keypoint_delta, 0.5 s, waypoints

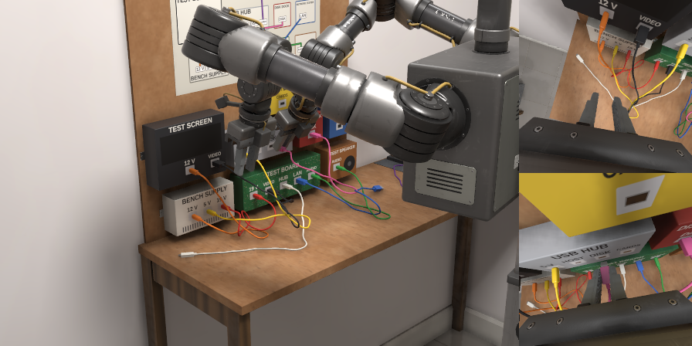R 40 588 1804, -38 81 44, 76 0 65, 15. L -48 566 1577, -19 96 18, 69 0 72, 26. Base. Camera 780, -1 35 94, 100 2 0

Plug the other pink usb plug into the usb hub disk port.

R491500510505501504494501495 L500500500 B500500500
